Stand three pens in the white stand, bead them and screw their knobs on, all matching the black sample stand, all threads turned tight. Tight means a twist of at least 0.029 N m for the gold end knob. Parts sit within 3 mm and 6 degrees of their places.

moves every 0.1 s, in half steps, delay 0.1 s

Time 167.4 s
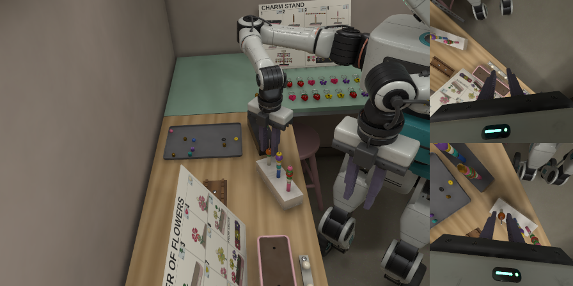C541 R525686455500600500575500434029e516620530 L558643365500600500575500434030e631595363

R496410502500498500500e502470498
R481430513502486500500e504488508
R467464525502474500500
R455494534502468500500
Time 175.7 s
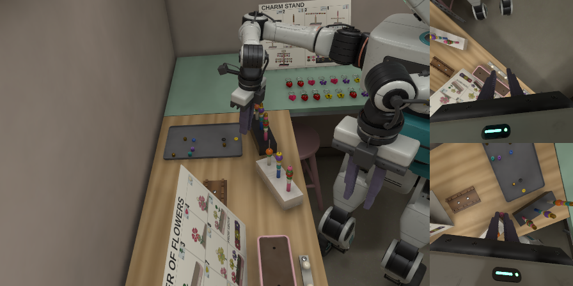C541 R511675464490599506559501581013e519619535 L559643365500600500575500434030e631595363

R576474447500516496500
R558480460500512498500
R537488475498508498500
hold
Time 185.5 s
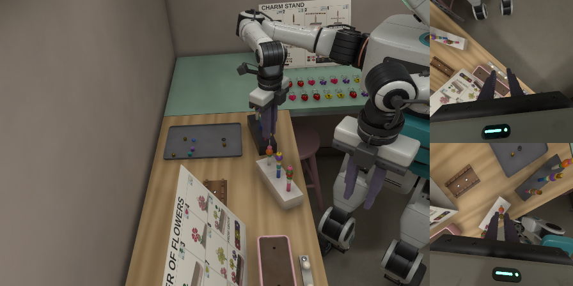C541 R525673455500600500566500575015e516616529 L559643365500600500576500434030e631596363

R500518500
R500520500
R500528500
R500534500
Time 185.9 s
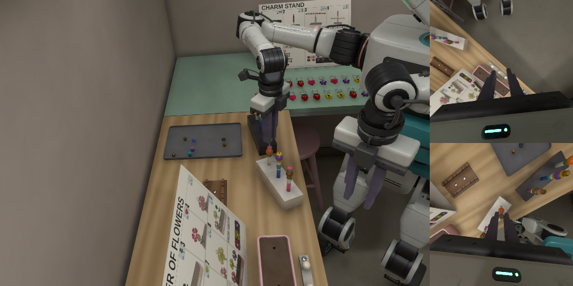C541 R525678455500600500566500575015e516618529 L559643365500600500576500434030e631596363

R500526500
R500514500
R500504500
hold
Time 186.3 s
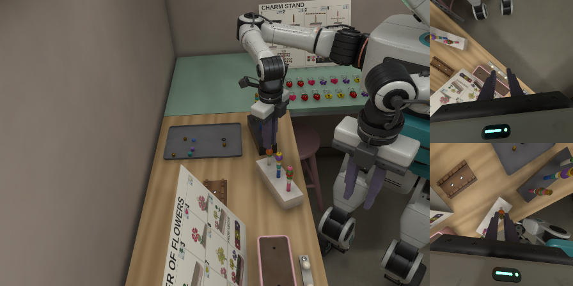C541 R525683455500600500566500575015e516619530 L559643365500600500576500434030e631596363

R500500500
hold
R500500500500500500510
R500500500500500500508
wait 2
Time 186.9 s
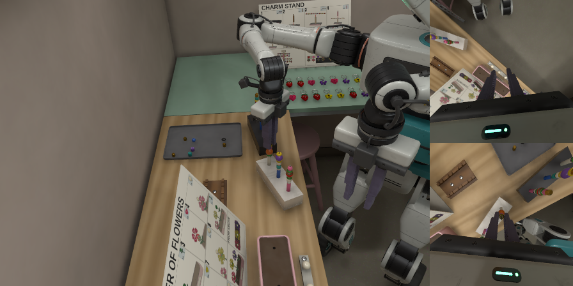C541 R525682455500600500566500575015e516619530 L559643365500600500576500434030e631596363

hold
hold
R500496500
R500478500
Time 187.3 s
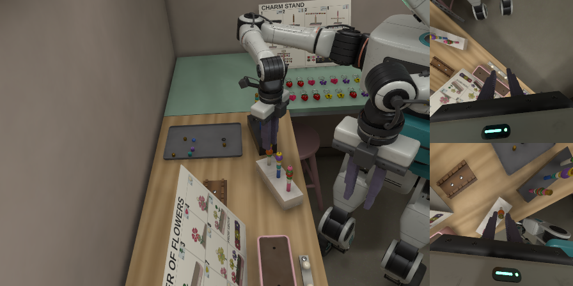C541 R525682455500600500566500575023e516619530 L559643365500600500576500434030e631596363

R496458502500502500500
R478454509500508500500
R455462518500514500500
R437494526502522500500
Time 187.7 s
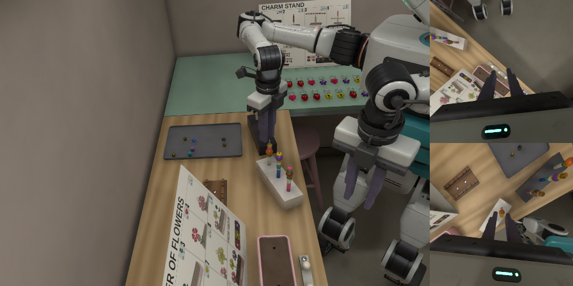C541 R520673457500600499570500571023e517618532 L559643365500600500576500434030e631596363

R425526531502528500500
R417544535500532500500
R411546537500532500500
R408548539500532500500
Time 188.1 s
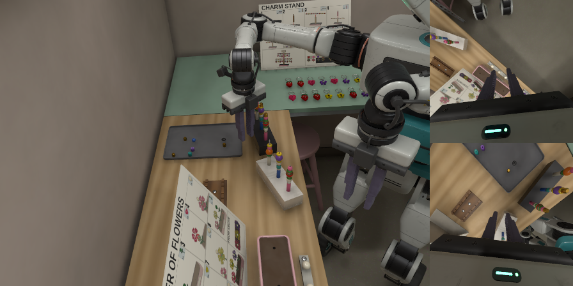C541 R502681464501600500585499553023e520622537 L559643365500600500575500434030e631596363

R409548537500534502500
R409548537500534504500
R409548537500532502500
R409550537500532502500e495498486
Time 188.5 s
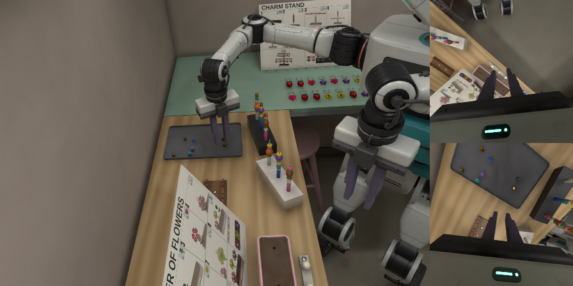C541 R482691473501600500595499530023e520623537 L559643365500600500575500434030e631596363

R409550537500534502500e489496480
R411546537500534502500e487496471
R415544535502530502500
R429534525500524504500
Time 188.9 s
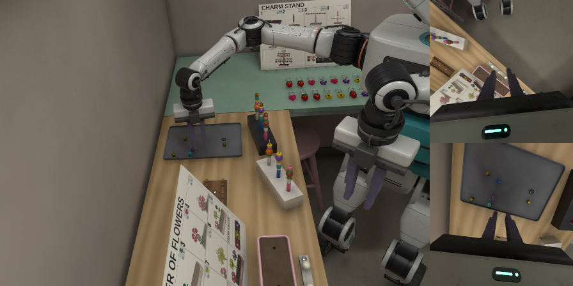C541 R465701480502600500600498508023e518623533 L559643365500600500576500434030e631595363

R451526516500516504500
R476512507500508502500
hold
hold
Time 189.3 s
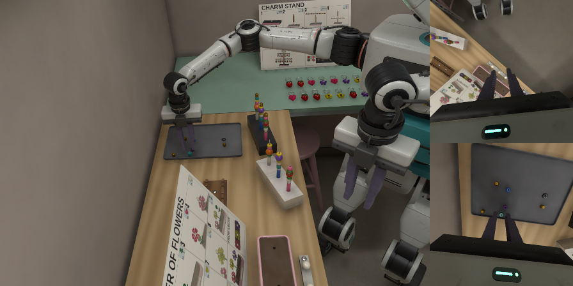C541 R456705483501600500600499498023e515623527 L558643365500600500576500434030e631595363

R500500498500500502500
hold
hold
R500518500500500500497
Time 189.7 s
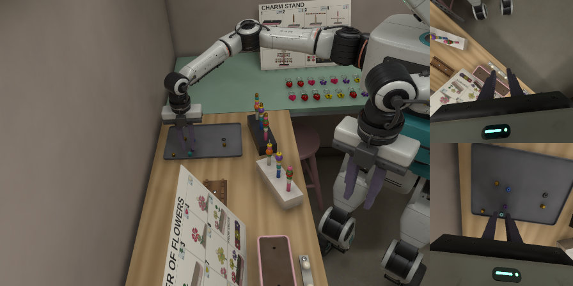C541 R456705483500600500600500497023e515623527 L559643365500600500576500434030e631595363

R500534500500500500497
R500538500
R500528500
R502516500
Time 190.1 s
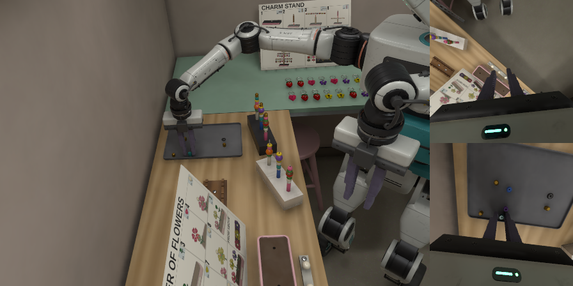C541 R456712483500600500600500497020e514625526 L558643365500600500575500434030e631595363

hold
R500500500
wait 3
R500500500500500500480
hold
hold
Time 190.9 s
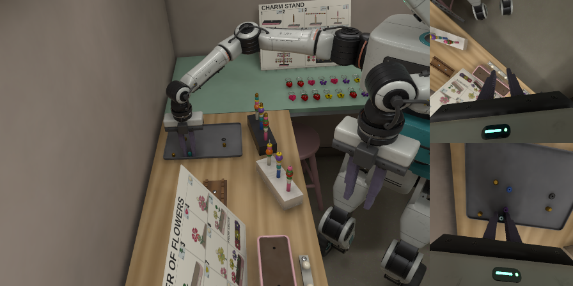C541 R456713483500600500600500497020e514625526 L559643365500600500576500434030e631595363

hold
hold
hold
R500488500
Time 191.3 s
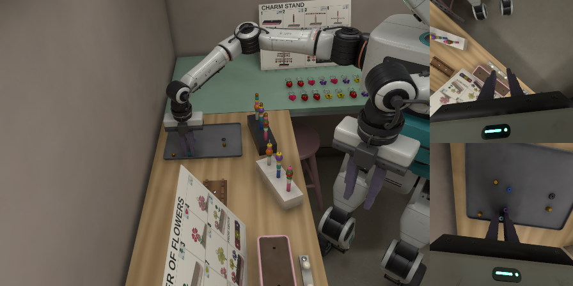C541 R456713483500600500600500497013e514625526 L559643365500600500576500434030e631595363

R500470500
R514452495
R541440484500498500500
R563438476502494500500
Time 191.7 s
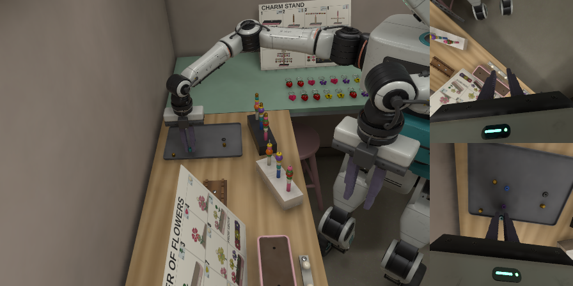C541 R459705482500600500600500498013e515624528 L558643365500600500576500434030e631595363

R577446471502494498500
R585454467500494498500
R587456465500494498500
R587456467500494496500
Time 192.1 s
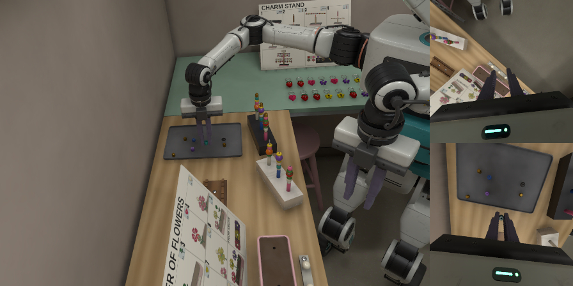C541 R478692475499600500600501503013e520623537 L559643365500600500576500434030e631595363

R587456467500494496500
R587456465500494498500
R587456467500494498500
R587456467500492496500
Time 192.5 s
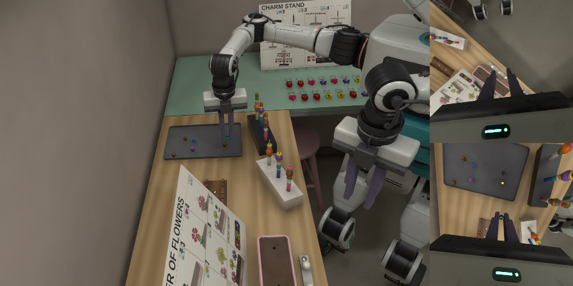C541 R497682468499600500600501508013e521622539 L559643365500600500576500434030e631595363

R587456465500492496500
R587460465500494498500e489480478
R587462465500494498500e487474473
R577470471500494496500
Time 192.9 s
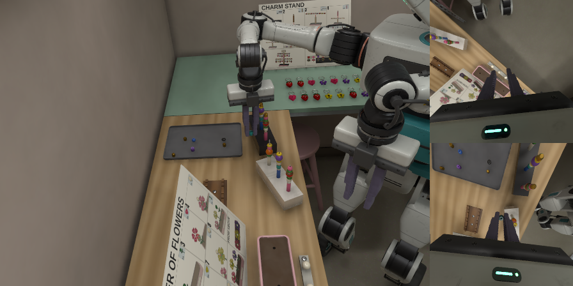C541 R513674461499600500599501512013e519620536 L558643365500600500575500434030e631595363

R557480478
R535490485500498498500
hold
hold
